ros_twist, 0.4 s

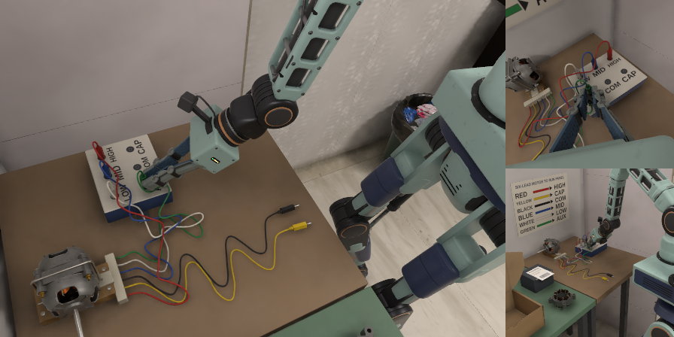R 650 -94 70, 73 -10 -68, -15 -99 -2, 12. Base. Camera 641 377 705, -22 -57 -79, -96 25 10

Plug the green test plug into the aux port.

twist: {linear: {x: 0.002, y: 0.000, z: 0.005}, angular: {x: 0.00, y: 0.00, z: 0.00}}
gripper: {position: 0.000}
cmd_vel: {linear: {x: 0.000, y: 0.000}, angular: {z: 0.000}}
